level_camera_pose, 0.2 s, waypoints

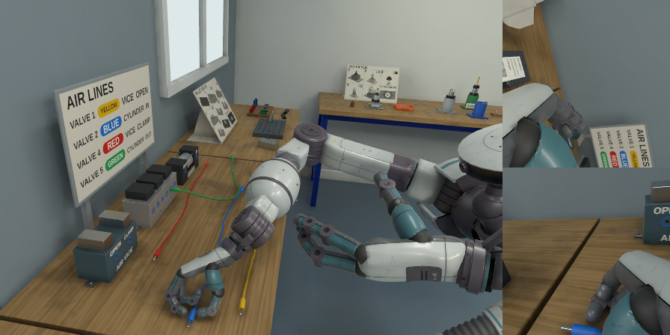R -108 656 591, -8 78 -62, -99 -1 12, 8, tips 24 38 133, 27 78 136, 9 54 93. L 155 265 462, -41 -16 90, 85 -43 31, 119, tips 21 14 152, 30 -130 154, 6 -130 154. Base. Camera 657, 2 41 91, 100 -5 0
R473664398492578438401499512008t500500500i500500500m500500500 L539566366459484590585457531119t500500500i500500500m500500500 B500500500

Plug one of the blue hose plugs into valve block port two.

R473665398492578438401499512008
